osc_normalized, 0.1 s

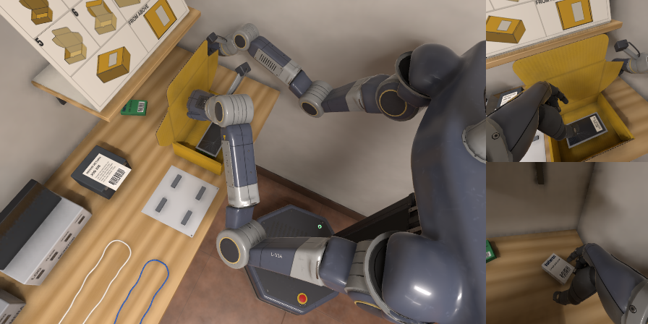R 671 -368 72, 24 41 -88, 78 -62 -7, 48, tips 15 4 125, 15 90 126, 6 44 74, -10 40 66, -21 39 60. L 529 -122 214, -7 -42 -90, -100 8 4, 32, tips 15 -14 125, 15 -78 126, 6 -43 74, -10 -41 66, -22 -38 59. Base. Camera 340 335 889, 6 -44 -90, -93 -35 11

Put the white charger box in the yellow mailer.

[0.013, 0.000, -0.007, 0.005, -0.005, -0.005, -0.08, 0.000, 0.000, 0.000, 0.000, 0.000, 0.000, 0.000, 0.000, 0.000, 0.000, 0.000, 0.000, 0.000, 0.000, 0.000, 0.000, 0.000, 0.000, 0.000, 0.000, 0.000, 0.51, 0.000, -0.036, -0.006, 0.006, 0.037, -0.006, 0.000, 0.000, -0.007, 0.000, 0.002, -0.007, 0.005, -0.006, -0.007, 0.000, 0.000, 0.000]
